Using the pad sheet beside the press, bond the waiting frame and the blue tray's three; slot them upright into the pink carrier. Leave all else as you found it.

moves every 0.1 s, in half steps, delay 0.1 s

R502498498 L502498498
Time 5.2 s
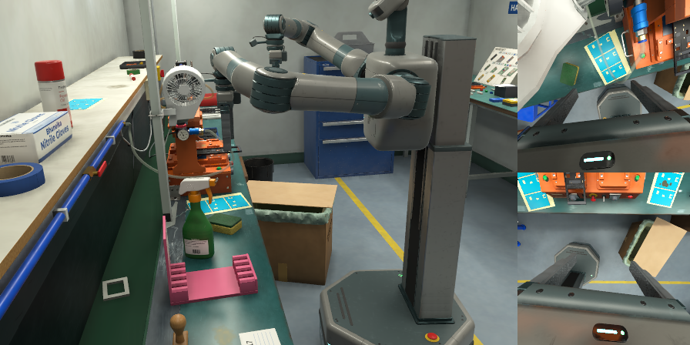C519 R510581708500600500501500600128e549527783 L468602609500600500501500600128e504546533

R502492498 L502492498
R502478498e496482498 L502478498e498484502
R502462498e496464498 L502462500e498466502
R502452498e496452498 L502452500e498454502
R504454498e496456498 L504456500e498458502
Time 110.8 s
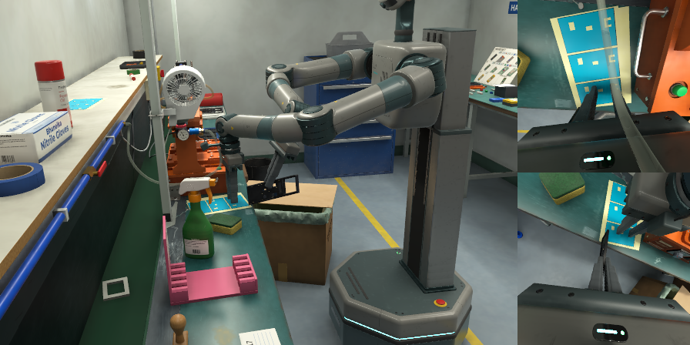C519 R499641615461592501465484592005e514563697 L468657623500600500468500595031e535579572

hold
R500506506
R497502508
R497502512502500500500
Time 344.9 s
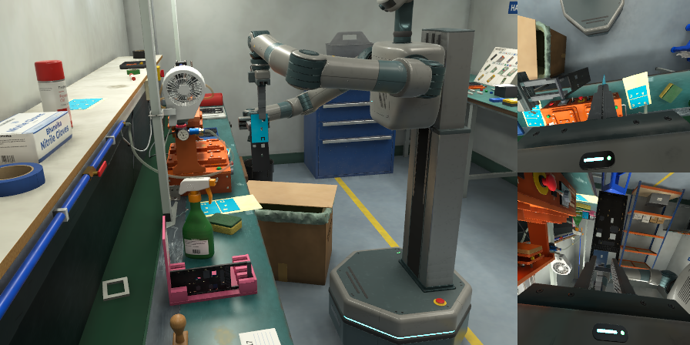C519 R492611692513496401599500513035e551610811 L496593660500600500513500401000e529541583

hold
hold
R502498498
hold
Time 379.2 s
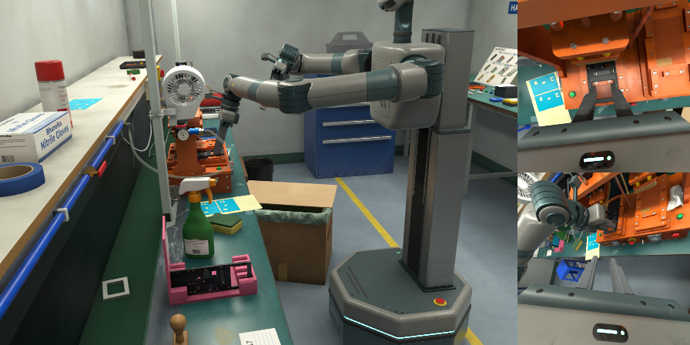C519 R496589697458566438490564576030e540563820 L451628668469595495486500599035e523563602

hold
hold
hold
hold
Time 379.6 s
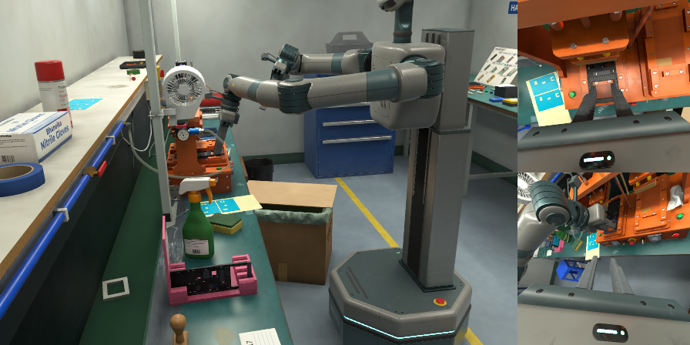C519 R496589697458566438490564576030e540563820 L451628668469595495486500599035e523563602

hold
hold
hold
hold
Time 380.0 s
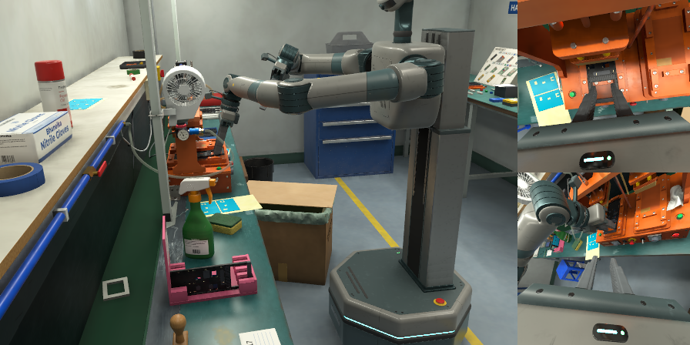C519 R496589697458566438490564576030e540563820 L451628668469595495486500599035e523563602

hold
hold
hold
hold
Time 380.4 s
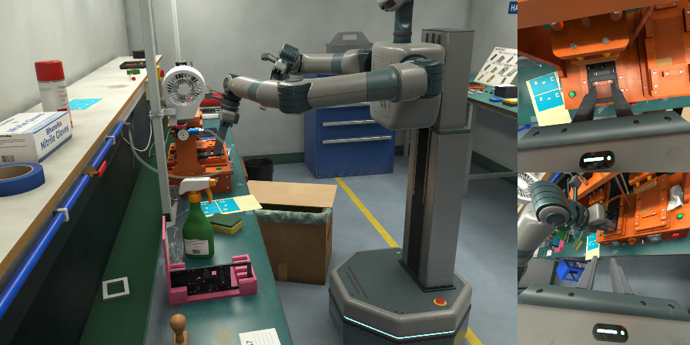C519 R496589697458566438490564576030e540563820 L451628668469595495486500599035e523563602

hold
L502498498
L502488498
L506474500
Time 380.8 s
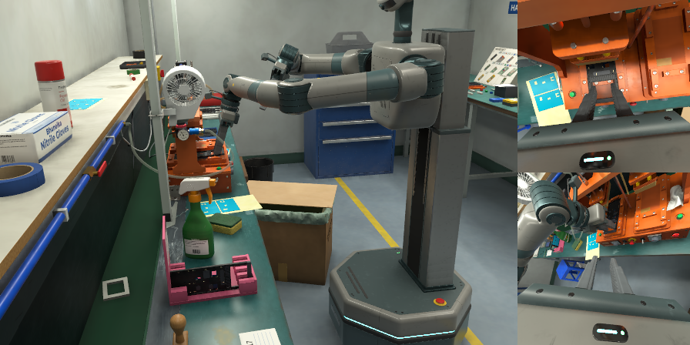C519 R496589697458566438490564576030e540563820 L451628668469595495486500599035e523563602

L524464502
L546460505
R504498498 L571466509e504482476
L589472510502500500500e508486465
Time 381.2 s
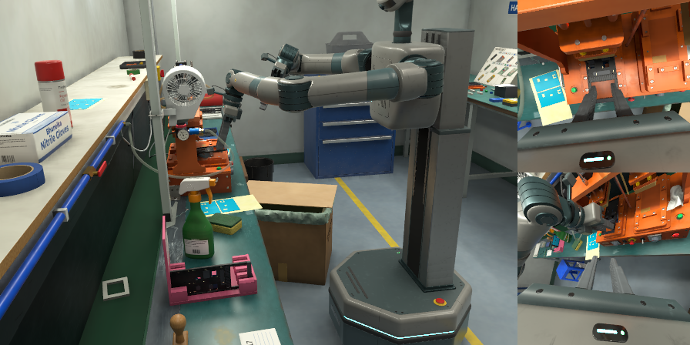C519 R496589697458566438490564576030e540563820 L455623668469595495486500599035e523561601

L601478515508500501500e511492455
L605480517516500501500e514506447
L603480517526500502500
L600482519536500504500
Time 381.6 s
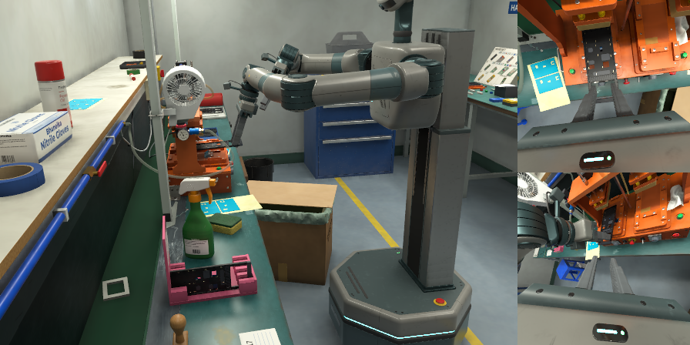C519 R496589697458566438490564576030e540563820 L470619671468595500486496599035e524559594

R502498498 L592484522544502505500
R502500496 L584484520550502505500
R497506490 L577484519552502504500
R493514484 L575484519552502504500
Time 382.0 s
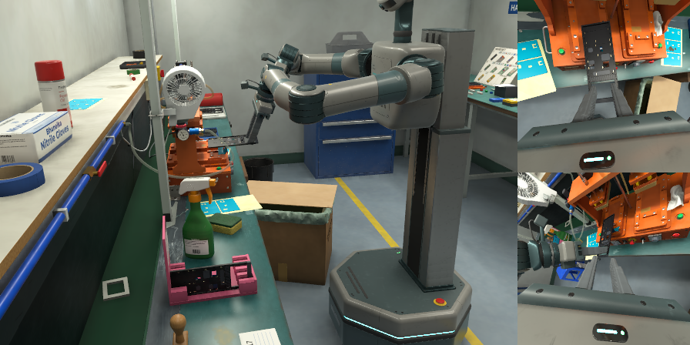C519 R496590697458566438490564576030e540563820 L484617674465591522487472595035e529565580

R489520479 L573482519553500506500
R486524475 L571482517553500506500e563568422
R484524473 L571480517553500506500
R486526473 L571480515551502507500
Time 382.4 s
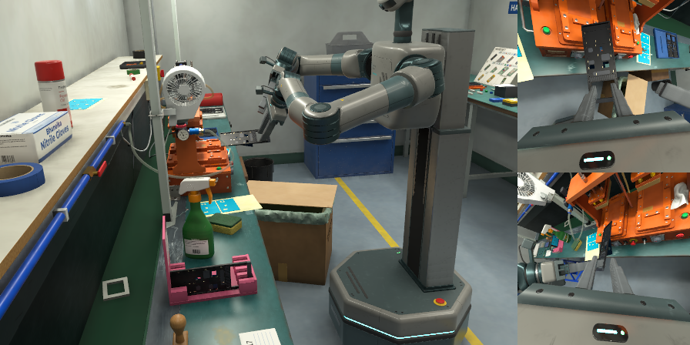C519 R494593694458566438490564576030e538565818 L496614677462580547488446583033e538576566

R484524475 L567480516547502507500
R488522477 L559482512540502505500
R491516485 L541486509528502504500
R497508490 L524492504
